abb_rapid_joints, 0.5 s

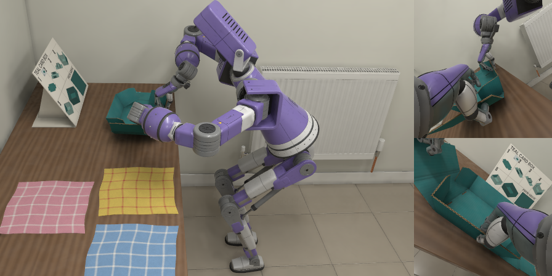R joints -38 127 72 142 53 -81 97, 447 -130 57, 2 0 -100, 100 -3 2, 0, tips 16 35 124, 20 47 124, 5 47 123, -12 46 121. L joints 124 52 -88 94 140 -60 -67, 511 86 105, -3 -35 -94, 8 93 -35, 28, tips 16 -17 107, 16 -76 107, 6 -43 74, -10 -40 66. Torso joints 267. Base. Camera 471 1662 1051, -11 -84 -54, -99 9 6
T_ROB_R: MoveAbsJ [-38.1,127.3,71.9,142.1,53.0,-81.2,96.6], vmax, fine, tool0;
T_ROB_R: g_MoveTo 0.0;
T_ROB_R: Set_thumb [15.7,34.9,123.9];
T_ROB_R: Set_index [20.3,47.3,124.1];
T_ROB_R: Set_middle [4.7,47.3,123.1];
T_ROB_R: Set_ring [-12.3,45.7,121.2];
T_ROB_L: MoveAbsJ [124.2,52.2,-88.0,94.4,140.1,-59.6,-67.1], vmax, fine, tool0;
T_ROB_L: g_MoveTo 27.9;
T_ROB_L: Set_thumb [15.6,-16.9,106.5];
T_ROB_L: Set_index [16.2,-76.5,107.3];
T_ROB_L: Set_middle [6.1,-43.2,74.2];
T_ROB_L: Set_ring [-10.1,-40.1,65.9];
Set_torso [266.8];
Set_base [0.0,0.0,0.0];

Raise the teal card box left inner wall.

T_ROB_R: MoveAbsJ [-38.8,127.3,71.4,141.9,52.4,-80.9,96.7], vmax, fine, tool0;
T_ROB_R: Set_thumb [20.0,64.5,110.7];
T_ROB_R: Set_index [18.5,28.3,114.2];
T_ROB_R: Set_middle [4.8,43.2,121.0];
T_ROB_R: Set_ring [-12.0,44.2,120.1];
T_ROB_L: MoveAbsJ [128.5,49.1,-90.0,94.8,138.7,-58.6,-62.1], vmax, fine, tool0;
T_ROB_L: g_MoveTo 27.5;
T_ROB_L: Set_thumb [16.2,-17.9,105.7];
T_ROB_L: Set_index [16.1,-75.7,107.1];
T_ROB_L: Set_middle [6.1,-43.2,74.3];
T_ROB_L: Set_ring [-10.1,-40.2,66.0];
Set_base [0.0,-0.1,0.0];
